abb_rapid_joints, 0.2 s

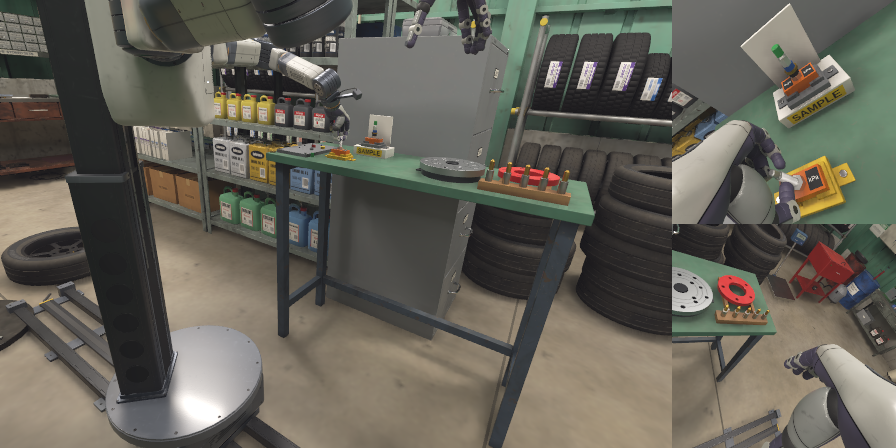R joints 91 56 -56 105 72 -98 42, 556 -286 1208, 0 0 -100, 100 0 0, 96, tips 15 -12 123, 21 106 124, 4 106 125, -13 107 122, -28 104 102. L joints 96 56 -111 113 52 -88 115, 537 328 940, 1 0 -100, -60 -80 0, 7, tips 17 -31 107, 18 -63 108, 6 -43 74, -10 -40 66, -21 -39 59. Torso joints 709. Base. Camera 228 -903 1129, 23 90 -38, 97 -22 5
T_ROB_R: MoveAbsJ [90.8,56.1,-55.8,104.9,72.0,-97.6,41.7], vmax, fine, tool0;
T_ROB_R: g_MoveTo 96.0;
T_ROB_R: Set_thumb [14.9,-12.0,123.1];
T_ROB_R: Set_index [21.1,105.6,124.2];
T_ROB_R: Set_middle [3.9,106.3,125.3];
T_ROB_R: Set_ring [-12.5,106.7,121.6];
T_ROB_R: Set_little [-28.1,104.4,102.2];
T_ROB_L: MoveAbsJ [96.2,56.3,-111.2,112.8,51.9,-88.1,115.0], vmax, fine, tool0;
T_ROB_L: g_MoveTo 6.7;
T_ROB_L: Set_thumb [17.3,-31.2,106.8];
T_ROB_L: Set_index [18.3,-62.6,108.1];
T_ROB_L: Set_middle [6.3,-43.3,73.9];
T_ROB_L: Set_ring [-9.6,-40.4,65.5];
T_ROB_L: Set_little [-21.4,-39.5,59.3];
Set_torso [709.1];
Set_base [0.0,0.0,0.0];

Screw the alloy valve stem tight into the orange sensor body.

T_ROB_R: MoveAbsJ [90.9,56.1,-55.7,104.9,72.0,-97.7,41.7], vmax, fine, tool0;
T_ROB_L: MoveAbsJ [93.4,47.8,-107.5,102.6,64.3,-102.9,137.9], vmax, fine, tool0;
T_ROB_L: g_MoveTo 6.6;
T_ROB_L: Set_thumb [17.3,-31.3,106.8];
T_ROB_L: Set_index [18.3,-62.5,108.1];
T_ROB_L: Set_middle [6.3,-43.4,73.2];
T_ROB_L: Set_ring [-9.6,-40.4,65.1];
T_ROB_L: Set_little [-20.9,-39.5,58.4];
